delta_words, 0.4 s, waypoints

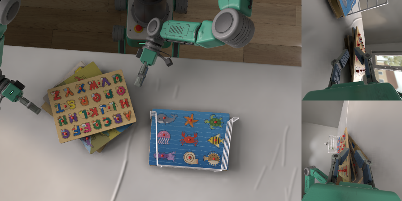R -420 1336 245, 78 29 -56, -23 96 17, 18. L -40 1336 351, -37 29 -88, -11 -96 -27, 18. Base. Camera 2137, 0 98 21, 100 0 0

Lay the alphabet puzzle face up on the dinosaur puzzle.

R left 36 up 33 away 16 tipaway 0 L right 22 up 32 away 33 tipaway 0 B500500500
